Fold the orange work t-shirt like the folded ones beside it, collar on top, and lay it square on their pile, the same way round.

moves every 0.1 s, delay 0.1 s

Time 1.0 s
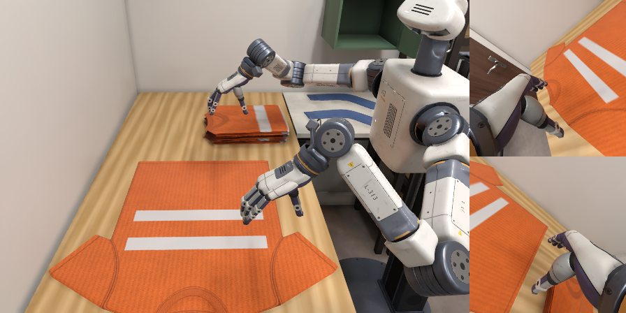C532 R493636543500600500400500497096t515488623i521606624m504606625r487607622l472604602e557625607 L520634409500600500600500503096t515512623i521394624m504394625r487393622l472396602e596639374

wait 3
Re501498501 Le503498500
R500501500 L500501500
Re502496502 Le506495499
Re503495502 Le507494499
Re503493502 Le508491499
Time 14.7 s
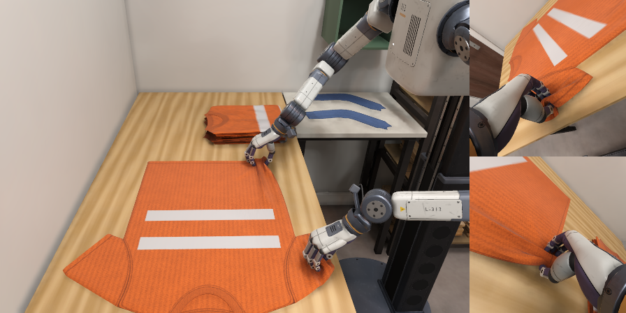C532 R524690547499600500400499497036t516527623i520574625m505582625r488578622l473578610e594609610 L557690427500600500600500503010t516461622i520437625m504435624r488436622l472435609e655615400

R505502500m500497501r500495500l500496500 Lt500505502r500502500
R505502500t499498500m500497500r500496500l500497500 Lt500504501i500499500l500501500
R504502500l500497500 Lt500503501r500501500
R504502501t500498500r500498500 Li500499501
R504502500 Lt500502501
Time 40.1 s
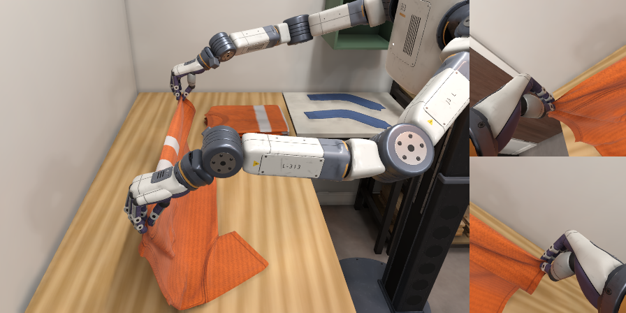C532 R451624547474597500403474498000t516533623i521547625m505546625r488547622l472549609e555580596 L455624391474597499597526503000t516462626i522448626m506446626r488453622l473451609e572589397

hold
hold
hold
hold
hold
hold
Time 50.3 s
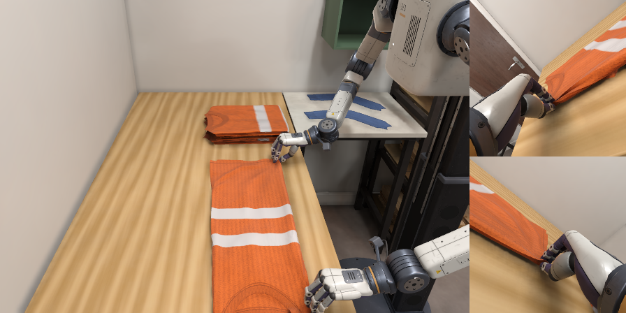C532 R539688550449586498414449498000t516533623i521548625m505546625r488547622l472549609e622616611 L546688393449586498586551502000t516462625i522447626m506446626r488453622l473451609e657611395

R504500500500500499500 L504500500
hold
hold
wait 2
R500500500500500499500m500489493 L500500500500500499500t505455474m499512493r500499500
R500500500500500498500t502527489i498488494m500498497r499506501l499506501 L500499500500500498500t503469485i498515494m499505496r499493500l498494501
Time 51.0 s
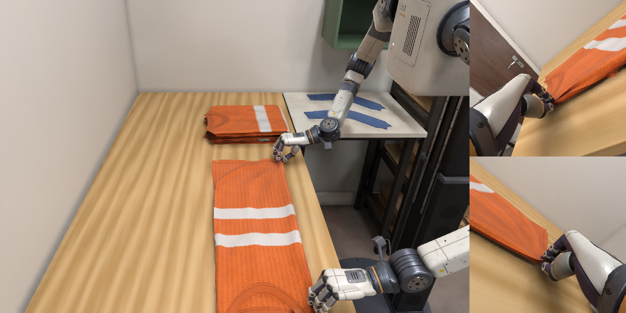C532 R540688550450587498413450498000t516533623i521548625m505546625r488547622l472549609e623616612 L547688393450587498587550502000t516462625i522447626m506446626r488453622l473451609e657610395

R500499500500500497500t500506498i500508500m499515501r500513500l499516501 L500499500500500497500t500496496i499496498m498492499r499484500l498488501
R500498500500500497500t499491501i500519501m499520501r499523501l500521500 L500499500500500497500t499514499i499484499m498487499r500483500l500481500
R500498500500500497500t499487502i500521500m499516500r500517500l501516499 L500499500500500496500t499517499i499482499m499485500r501483500
R500499500500500496500i500516500m500512499r501509499 L500498500501500496500t499517500i499485499r501490500l501493499
R499499500500500496500t500495501i500506500m500505500r501503499l501503499 L499498500501500497500t500506500i500495499m500496500l501495499
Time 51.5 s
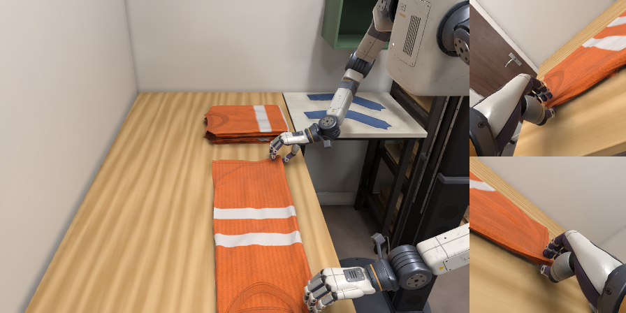C532 R540688550454589498411454498026t515526624i521568626m504566626r487569623l472570609e622615613 L547688393455589498589545502028t515474624i521431626m504431625r488432622l472432610e658610395

R499498500500500497500 L499499500500500497500i500501500
R499498500501500497500t500499500i500499500l500501500 L499499500500500497500t500499501l500497500
L500499500500500498500
R500500500500500499500t500501500 L500499500500500499500t500499500
R501500500
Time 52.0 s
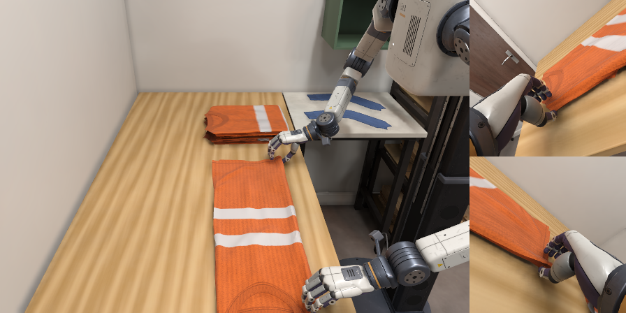C532 R540687550459591499409459498032t515523625i521570625m504570626r488571622l472573609e621614614 L547687393459591499591541502032t515477625i521430625m504429625r488429622l472428609e658610395

hold
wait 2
R504497500500500498500t500492500i500507500m500508500r500508500l500508500 L504497500500500498500t500508500i500492500m500493500r500492500l500492500
R508493500500500496500 L508493500500500496500
R510489500500500495500 L510488500500500495500
R508486501500500494500 L509486500500500494500
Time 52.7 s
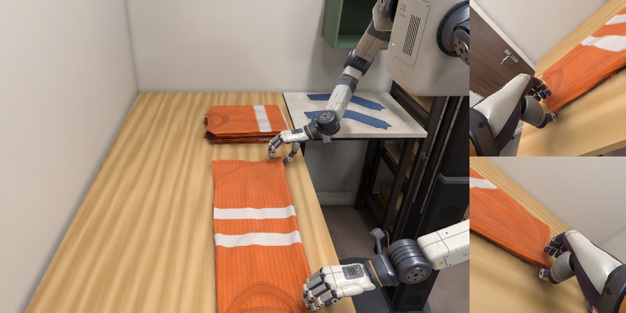C532 R542686550461592499408461498042t515518625i521576625m504576626r488577622l472579609e621613615 L549686393462592499592538502043t515482624i521424625m504424625r488423622l472422609e660610396

R505484501500500492500 L506484500500500493500e510499505
R502482500501500491500 L503483500501500491500e506500505
R501483500501500491500 L501482500501500491500e503500502
R501483500500500491500 L500483500500500491500
R500485500500500492500 L500485500500500492500
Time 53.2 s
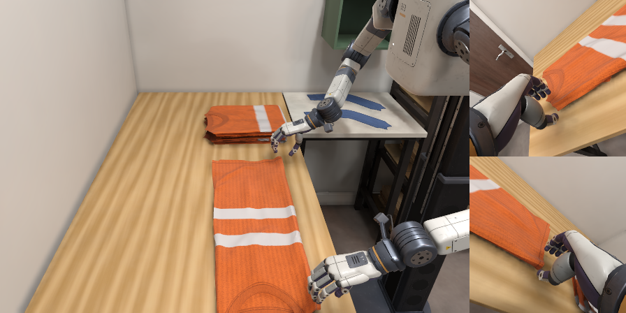C532 R545678550474597499403474498046t515516625i521577625m504578626r488579622l472580609e619608620 L552678393474597499597526503047t515484624i521422625m504422625r488421622l472420609e664609398

R499487500500500494500 L500487500500500494500
R500493500 L500493500
R500498500500500499500 L500498500
hold
R500500500
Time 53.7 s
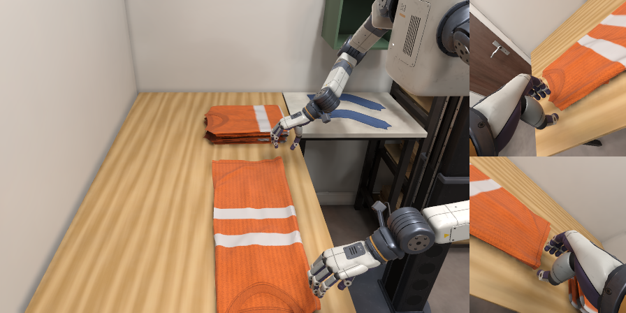C532 R545673550483598499402482498046t515516625i521577625m504578626r488579622l472580609e616606622 L552673393482598499598518503047t515484624i521422625m504422625r488421622l472420609e664608397

hold
R497499499500499499500t500490500i500510500m500510500r500510500l500509500 L499499503500499499500t500512500i500488500m500488500r500488500l500488499
R492498499500496499500t500488500i500512500m500512500r500512500l501509500 L498498509501496499500
R487497498500494499500 L496497515501494499500
R484497498499492499500l500503499 L495496519501493499500m500497500
R481496497499491498500e482491504 L494495522501492499500
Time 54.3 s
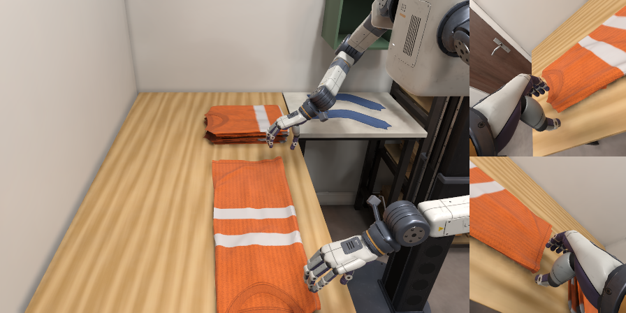C532 R541672549484599498402484490069t515505625i521589625m504589626r488590622l473590609e612604623 L551672398484599499598516510070t515496624i521410625m504411625r488410622l472408608e664614405

R479495497499491498500e480490504 L494495523502491499500
R478495496499490498500 L494496525502490499500
R477495496499489498500 L494495527502489498500
R475496496499488498500 L494495529502489498500e490517540
R474496495499488498500 L493495530502488498500e490512529
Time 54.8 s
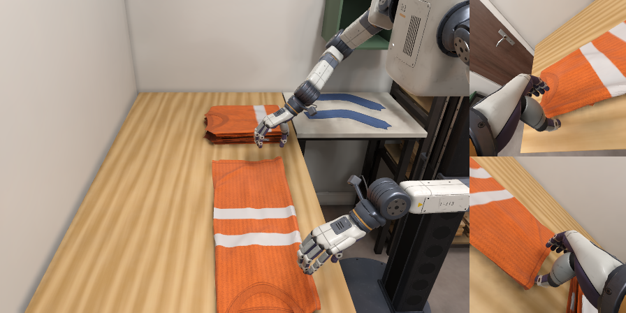C532 R531670547488599494404487474070t515504625i521589625m504590626r488590622l472592608e604600624 L549670410486599500596513526071t515496624i521410625m504411625r488410622l472408608e661623422

R472496494499487497500 L493497531502488498500e490509521
R472496493499487497500 L492497532502487498500e489508518
R471496493499486497500 L493498533502487498500e487507517
R472498493499486497500 L493498534502487499500e487507515
R471499493499486497500 L494500535503487499500e486507513
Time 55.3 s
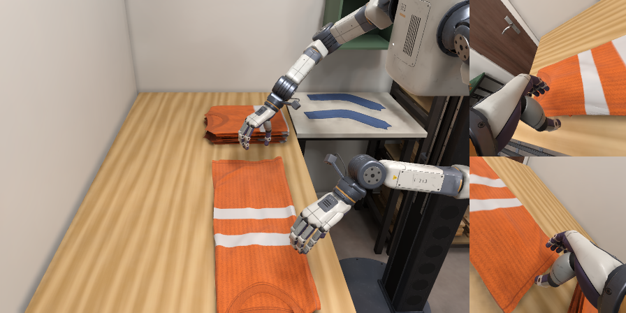C532 R517668544495599491412491453070t515504625i521589625m504590626r488590622l472592608e590594622 L545668426489599500588509547071t515496624i521410625m504411625r488410622l472408608e656628434

R471500493499486497500 L493500535503487499500e485506512
R470499492500486497500 L493501534503487500500e484505510
R471500493500486497500 L494501534503487500500e483505508
R472500493501486498500 L495501533503488500500e481505506
R472499493501486498500 L495501533503488500500e479505505
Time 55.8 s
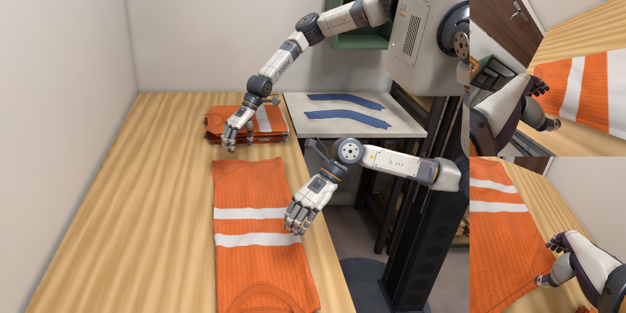C532 R502669541502599490426495433070t515504625i521589625m504590626r488590622l472592608e571583615 L542668444489599503575506566071t515496624i521410625m504411625r488410622l472408608e648631440

R474499492500487497500 L495502531503488500500e478504505
R475499491500487497500 L495502530503489499500e478504508
R477501492500488498500 L495502528502490499500e479503510
R478500492500489498500 L496502527502490500500e480502509
R480500493500490498500 L496503525502491500500e481502507
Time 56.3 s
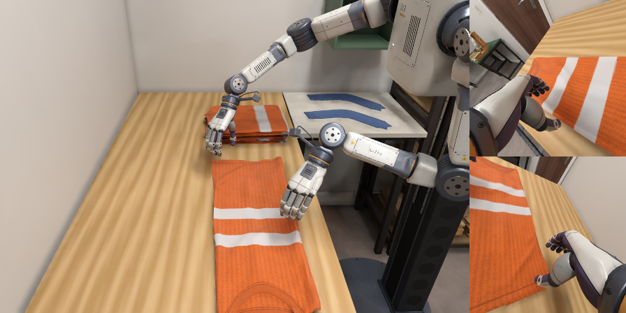C532 R489668537508599492442498418070t515504625i521589625m504590626r488590622l472592608e561585601 L540669459489599505560503580071t515496624i521410625m504411625r488410622l472408608e638633443

R482500493500490499500 L497503523502492500500e482501506
R483500494501491499500 L497503520502493500500e482501504
R485500495501493499500 L497502518502493500500e482500501
R490500496500495499500 L498502513e486500500
R495500498 L499501507501498499500e493500500
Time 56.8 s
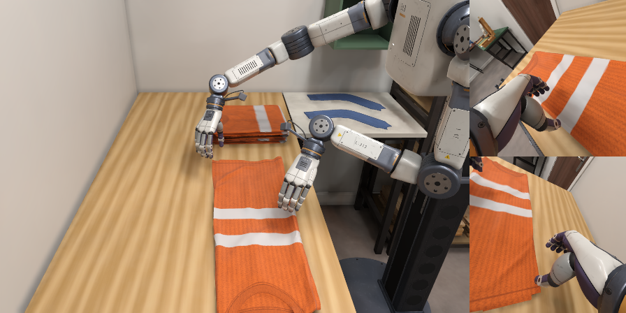C532 R481668534512599494456500410070t515504625i521589625m504590626r488590622l472592608e554588585 L538670470488599506548501587071t515496624i521410625m504411625r488410622l472408608e629634446

hold
hold
hold
hold
R500500500
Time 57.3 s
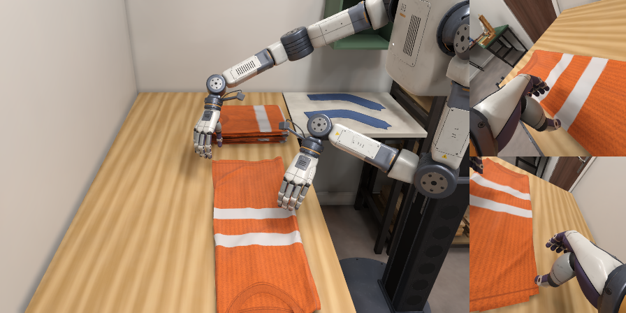C532 R480668534513599494457500410070t515504625i521589625m504590626r488590622l472592608e553588581 L538671471488599507548500588071t515496624i521410625m504411625r488410622l472408608e627634446

Re499501504 Le500504500
R500499500e499502507 Le499508500
Re499504509 L500499500e499511500
Re500506510 Le498513501
Re500507511 L500499500e497515501
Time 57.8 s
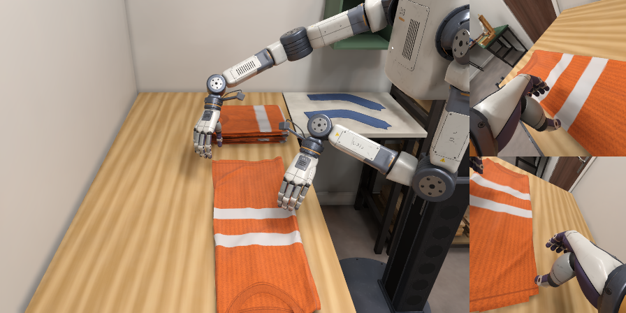C532 R480668534513599494457500410070t515504625i521589625m504590626r488590622l472592608e553589584 L538671471488599507548500588071t515496624i521410625m504411625r488410622l472408608e626638446

Re499508511 Le497517501
Re499509512 Le496519502
Re499510512 Le495521502
Re499510512 Le494522502
Re499510511 Le493522503
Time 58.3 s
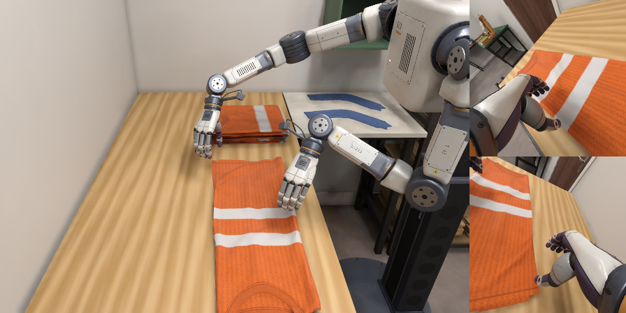C532 R480668534512599494457500410070t515504625i521589625m504590626r488590622l472592608e553593589 L538671471488599507548500588071t515496624i521410625m504411625r488410622l472408608e625645447

Re500511510 Le492522503
Re500511509 Le492522503
Re499511508 Le491521503
Re499510507 Le491521504
Re499510507 Le490521504
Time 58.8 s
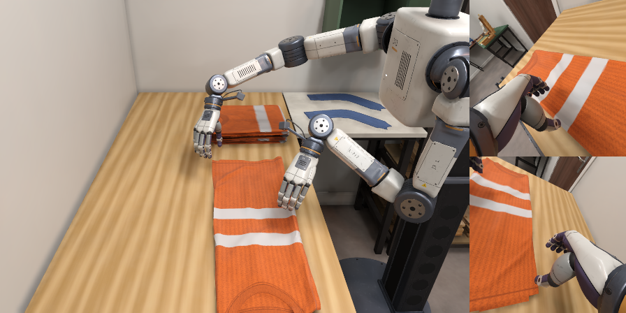C532 R480668534513599494457500410070t515504625i521589625m504590626r488590622l472592608e552598594 L538670471488599507548500588071t515496624i521410625m504411625r488410622l472408608e621656449

Re499511507 Le489521504
Re500510506 Le490519504
R500500500e500509504 L500501500e495516508
Re500507503 Le499512512
Re500506502 Le501510513
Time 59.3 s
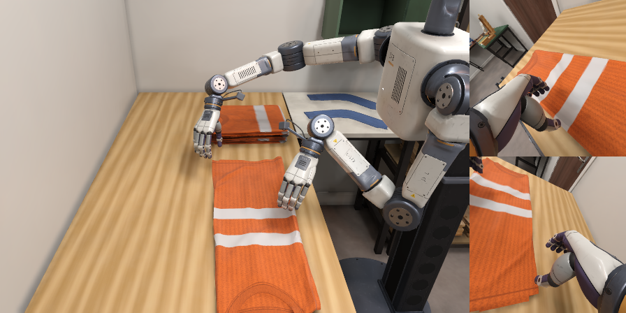C532 R480668534513599494457500410070t515504625i521589625m504590626r488590622l472592608e552603597 L538671471488599507548500588071t515496624i521410625m504411625r488410622l472408608e616666451

R500500500 Le501508511
R500501500
hold
hold
hold
hold
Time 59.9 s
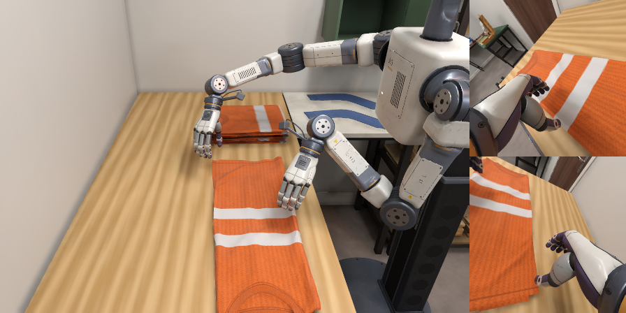C532 R480668534513599494457500410070t515504625i521589625m504590626r488590622l472592608e552605598 L538671471488599507548500588071t515496624i521410625m504411625r488410622l472408608e616669456

hold
L500501499 B500499500
L500500497 B500497500
L500500495 B500495500
L500500494 B500494500
L500500492 B500492500
L500500489 B500490500
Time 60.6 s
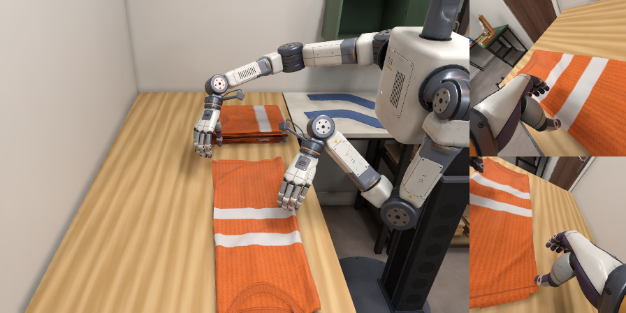C532 R480668535513599494457500410070t515504625i521589625m504590626r488590622l472592608e552605600 L538671471488599507548500588071t515496624i521410625m504411625r488410622l472408608e617669456

L501500488 B500488500
L501500487 B500487500
L501500486 B500485501
L500501484 B500484501
L500501484 B500484500
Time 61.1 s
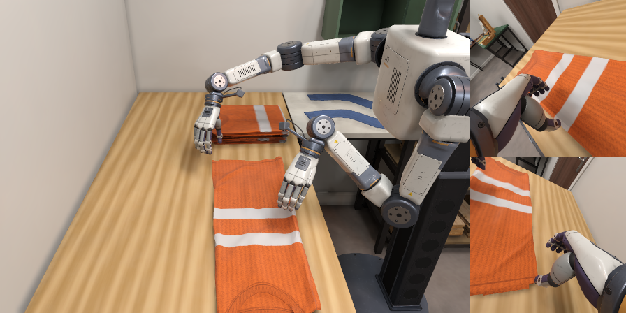C532 R480668541513599494457500410070t515504625i521589625m504590626r488590622l472592608e552605606 L538671470488599507548500588071t515496624i521410625m504411625r488410622l472408608e618670459

L500500484 B500484500
L501500483 B500483500
L501500483 B499482501
L501500483 B499483500
L501500483 B500483500
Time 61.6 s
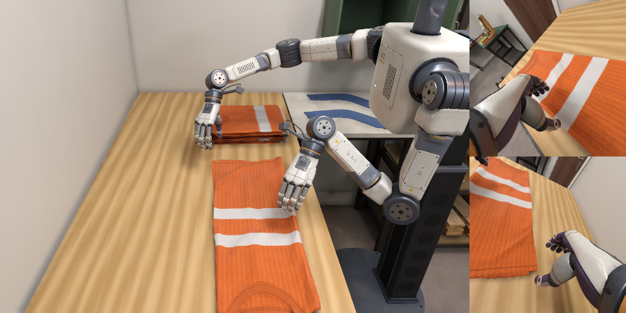C532 R480668550513599494457500410070t515504625i521589625m504590626r488590622l472592608e552605614 L538671470488599507548499588071t515496624i521410625m504411625r488410622l472408608e620670463

L500500483e502501488 B501484500
L499500484e502501488 B500485501
L500500486e502500490 B499486500
L501500487 B500487500
L502500488 B500488500
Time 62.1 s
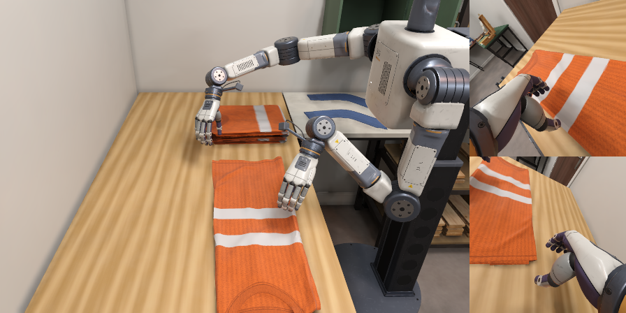C532 R480668558513599494457500410070t515504625i521589625m504590626r488590622l472592608e551606622 L538671470489599507548500588071t515496624i521410625m504411625r488410622l472408608e621670466

L500500490 B500490501
L500500491 B500491500
L500500493 B500493500
L500500495 B500495500
hold
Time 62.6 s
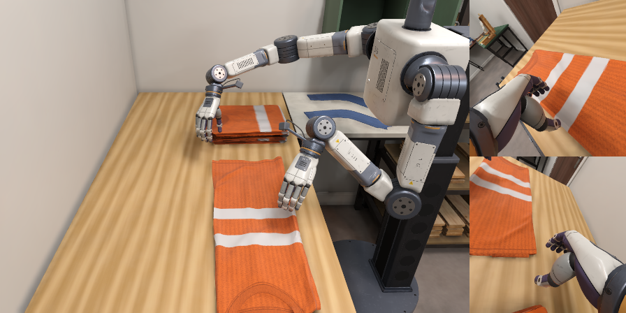C532 R480668563513599494457500410070t515504625i521589625m504590626r488590622l472592608e551606627 L539671470489599507548500588071t515496624i521410625m504411625r488410622l472408608e622670468

L499500500
L498501502 B500500501
L498500503500501500500 B500500504
L497500505 B500500506
L496500507500502501500 B500500508
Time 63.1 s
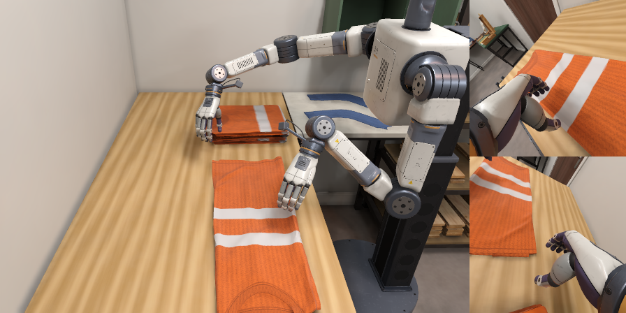C532 R479668562513599494458500409070t515504625i521589625m504590626r488590622l472592608e550606627 L538671471488599507548500588071t515496624i521410625m504411625r488410622l472408608e621670469

L495500508500502500500 B500500510
L495500509500503500500 B500500512
L494500510500503500500 B500500514
L493501512500503500500 B500500516
L492500513500504500500 B500500518
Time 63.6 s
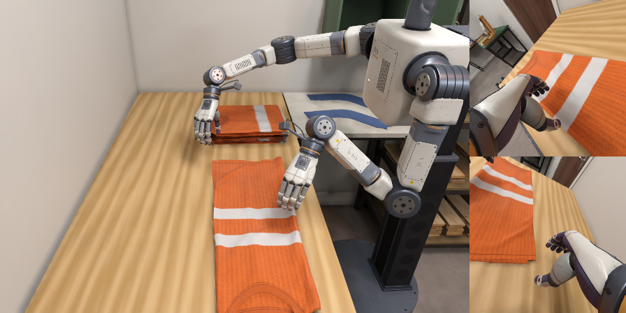C532 R478668556513599494461500408070t515504625i521589625m504590626r488590622l472592608e547606624 L538671471488599506548500588071t515496624i521410625m504411625r488410622l472408608e622670469

L491500515500504500500 B500500519
L491500515500504500500 B500500520
L491500517500504500500 B500500522
L490500517500505500500e491499503 B500500523
L490500518500505500500e490499503 B500500524
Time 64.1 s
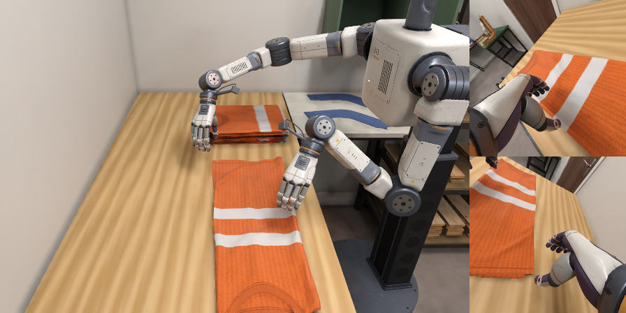C532 R477668545513599495467500406070t515504625i521589625m504590626r488590622l472592608e541605617 L538671471488599506548500588071t515496624i521410625m504411625r488410622l472408608e622670471

L489500518500505500500 B500500525
L489500519501505500500 B500500526
L489500519501505500500 B500500525
L490500519500506500500 B500500525
L489500519500506500500 B500500525
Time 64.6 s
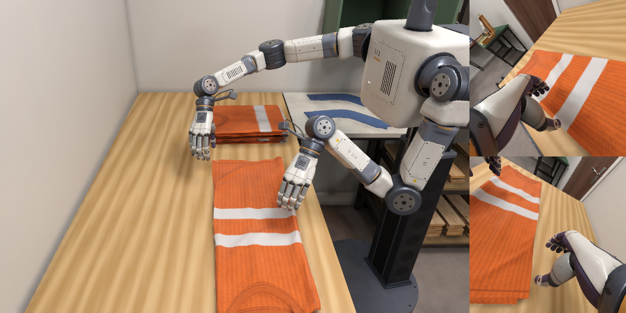C532 R477668529514599497477500403070t515504625i521589625m504590626r488590622l472592608e533606606 L538671471488599507548500588071t515496624i521410625m504411625r488410622l472408608e623669472

L489500519500505501500 B500500526
L489500519500505500500 B500500525
L490500518500505500500 B500500524
L490500518500505500500 B500500523
L490500517500504500500e493498503 B500500523
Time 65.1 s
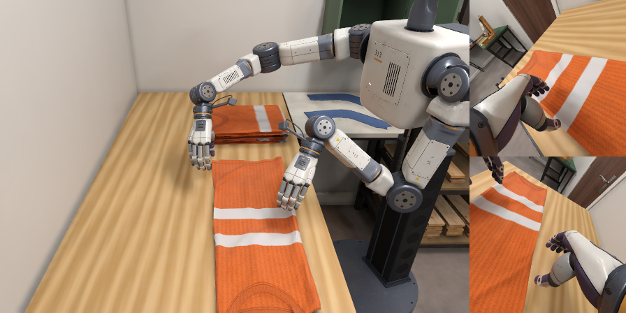C532 R478668515514599498484500401070t515504625i521589625m504590626r488590622l472592608e528606598 L538671471488599506548500588071t515496624i521410625m504411625r488410622l472408608e624668474

L491500515500504500500e493498502 B500500521
L492500514500504500500 B500500520
L492500514500504500500 B500500518
L492500513500503500500 B500500517
L493500511500503500500 B500500515
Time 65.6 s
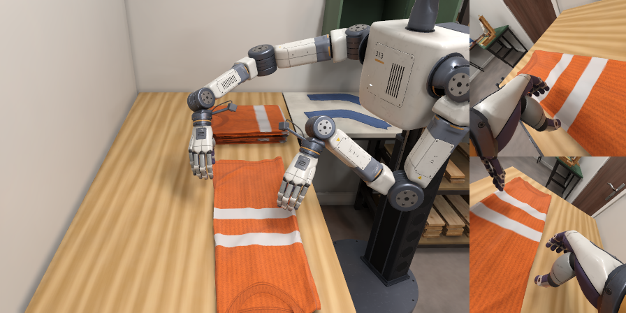C532 R480668503514599499492500400070t515504625i521589625m504590626r488590622l472592608e524606589 L538671471488599506548500588071t515496624i521410625m504411625r488410622l472408608e625667474

L495500509501503501500 B500500513
L496500508 B500500511
L496500507500502500500 B500500510
L497500506 B500500507
L498500504 B500500505
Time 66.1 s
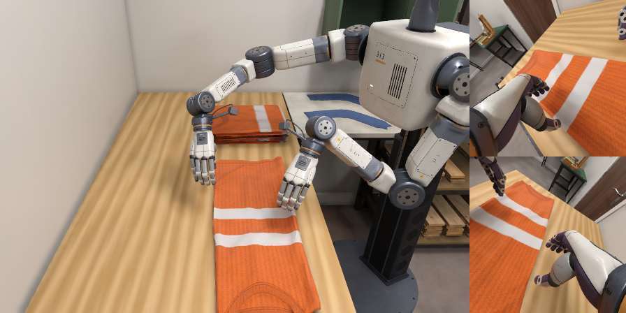C532 R481668495514599500497500400070t515504625i521589625m504590626r488590622l472592608e521606583 L538671471488599507548500588071t515496624i521410625m504411625r488410622l472408608e626666475

L499500502
hold
hold
R501500495500499500500 L500501501500498500500e499500498
R503501490 L500502502500497500500e498499495
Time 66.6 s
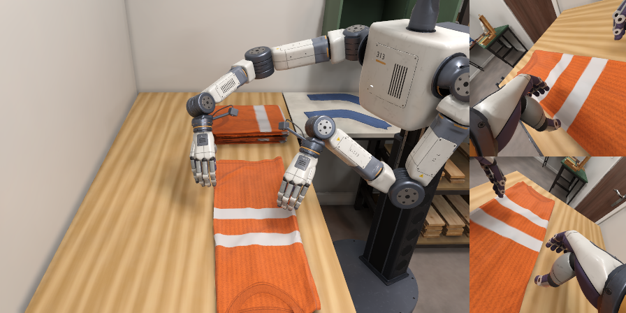C532 R481668494514599500497500400070t515504625i521589625m504590626r488590622l472592608e521606582 L538671471488599506548500588071t515496624i521410625m504411625r488410622l472408608e626666476

R504501485500498500500 L500503502500496500500e498499494
R504502484500498500500 L501504502500495500500e497499495
R505503482500497500500 L501506503500494500500e497499497
R505505482500497500500 L500506503500493500500e497499497
R506506481500496500500 L500507503500493500500e497499498
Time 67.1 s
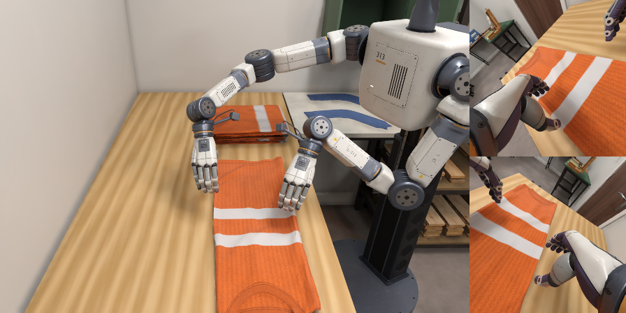C532 R484670486514599500502500400070t515504625i521589625m504590626r488590622l472592608e521607574 L538673473487599505539500592071t515496624i521410625m504411625r488410622l472408608e624666473

R507508481500497500500 L500509502500492500500e498499498
R507509482500497501500 L500510502500492500500e498499498
R507510483500496501500 L501510501500492500500e498499498
R506510485500496500500 L501510501500493500500e499500497
R507512485500497500500 L500512500500495500500e499500495
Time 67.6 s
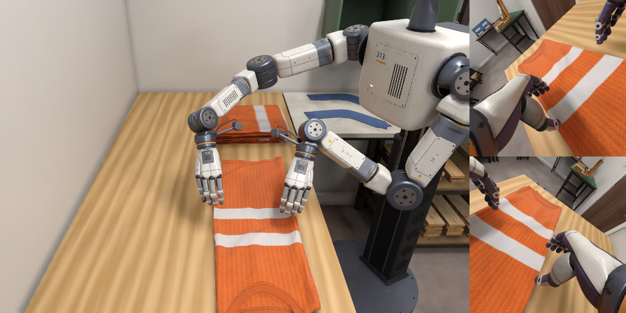C532 R487674477514599501508500400070t515504625i521589625m504590626r488590622l472592608e523609564 L539678473487599503526500597071t515496624i521410625m504411625r488410622l472408608e623666472

R507515487500498500500 L499513500e501500493
R508518488 L500514499500499500500e502500492
R507519491500499500500 L500513499e503500491
R505519493 L501513499e503500491
R502518497 L500513499e503501494
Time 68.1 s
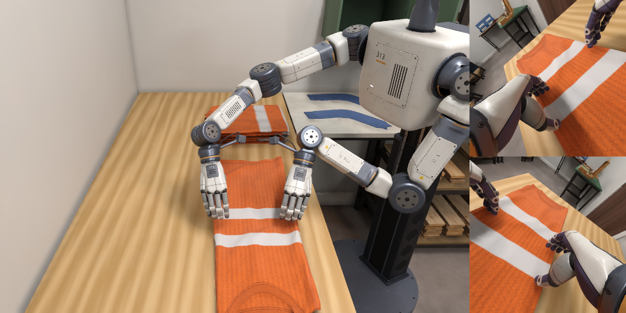C532 R490682472514599502511500401070t515504625i521589625m504590626r488590622l472592608e525613557 L538684473486599503523501597071t515496624i521410625m504411625r488410622l472408608e624666469

R501517499 L500513499
R500515500 L500511499
R500513500 L500509499
R500508500 L500506499
hold
